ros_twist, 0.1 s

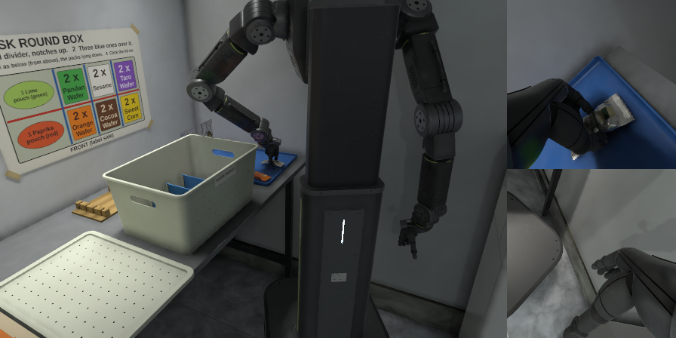R -40 -270 572, -21 0 -98, 98 0 -21, 81, tips 13 -10 103, 18 89 104, 3 90 105, -11 90 102, -24 88 86. L 381 153 739, 0 0 -100, -88 48 0, 15, tips 12 -20 104, 13 -58 105, 5 -36 58, -8 -34 52, -18 -33 47. Base. Camera -981 261 1317, 91 -1 -41, -3 -100 -3

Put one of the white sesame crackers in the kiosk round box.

right_twist: {linear: {x: 0.000, y: 0.000, z: 0.000}, angular: {x: 0.00, y: 0.00, z: 0.00}}
right_gripper: {position: 0.081}
right_thumb: {thumb_x: 0.000, thumb_y: 0.000, thumb_z: 0.000}
right_index: {index_x: 0.000, index_y: 0.000, index_z: 0.000}
right_middle: {middle_x: 0.000, middle_y: 0.000, middle_z: 0.000}
right_ring: {ring_x: 0.000, ring_y: 0.000, ring_z: 0.000}
right_little: {little_x: 0.000, little_y: 0.000, little_z: 0.000}
left_twist: {linear: {x: 0.002, y: 0.003, z: 0.145}, angular: {x: 0.00, y: 0.00, z: 0.00}}
left_gripper: {position: 0.011}
left_thumb: {thumb_x: 0.000, thumb_y: 0.000, thumb_z: 0.000}
left_index: {index_x: -0.002, index_y: 0.014, index_z: 0.002}
left_middle: {middle_x: 0.000, middle_y: 0.000, middle_z: 0.000}
left_ring: {ring_x: 0.000, ring_y: 0.000, ring_z: 0.000}
left_little: {little_x: 0.000, little_y: 0.000, little_z: 0.000}
cmd_vel: {linear: {x: 0.000, y: 0.000}, angular: {z: 0.00}}
